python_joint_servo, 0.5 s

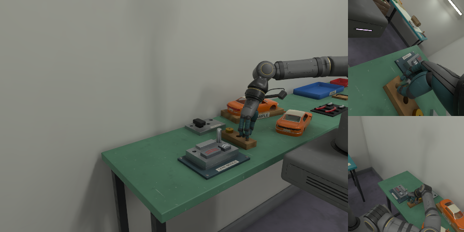R joints 70 86 88 125 -58 62 -54, 354 105 47, 0 0 -100, -19 98 0, 15, tips 13 26 104, 20 54 106, 6 54 105. Torso joints 513. Base. Camera -155 762 413, 77 -54 -35, -58 -81 -2
arm.servo_j([1.215, 1.497, 1.541, 2.181, -1.013, 1.080, -0.951])
arm.gripper.move(0.015)
arm.move_thumb(0.013, 0.026, 0.104)
arm.move_index(0.020, 0.054, 0.106)
arm.move_middle(0.006, 0.054, 0.105)
torso.move(0.513)
base.move(0.000, 0.000, 0.000)

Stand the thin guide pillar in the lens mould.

arm.servo_j([1.215, 1.498, 1.537, 2.181, -1.016, 1.077, -0.951])
arm.gripper.move(0.005)
arm.move_thumb(0.013, 0.031, 0.105)
arm.move_index(0.020, 0.047, 0.106)
arm.move_middle(0.005, 0.048, 0.106)
